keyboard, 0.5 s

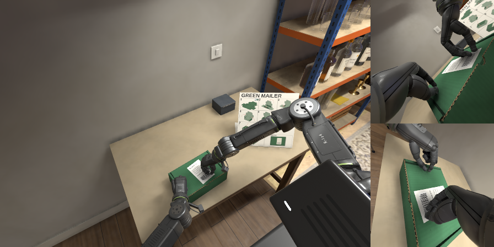R 52 805 518, 13 99 -4, -96 13 26, 3, tips 13 30 105, 18 45 105, 4 47 105, -11 48 103, -23 50 92. L -69 804 471, -3 81 58, 4 59 -81, 0, tips 13 -35 103, 14 -48 105, 5 -37 63, -8 -34 56, -18 -33 50. Base. Camera 1672, -5 68 73, 100 8 0

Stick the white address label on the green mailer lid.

R> a33 r2 w40 z2 index 0 2 0 middle -1 1 0 L> z13 thumb -1 5 1
